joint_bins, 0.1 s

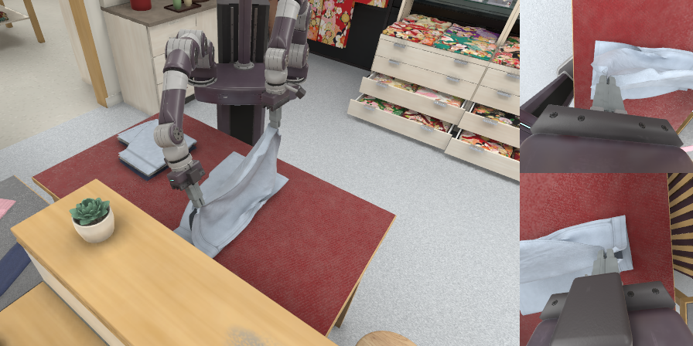R joints 10 58 10 58 30 43 -75, 654 -211 148, 29 30 -91, 70 -71 -1, 4. L joints -23 13 16 105 -6 44 -108, 409 59 261, 6 6 -100, 70 -72 0, 3. Torso joints 747. Base. Camera 1406 -170 907, -75 14 -65, 14 99 5

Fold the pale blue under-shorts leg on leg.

126 131 126 124 126 130 132 15 131 129 128 126 128 128 125 14 128 125 125 128
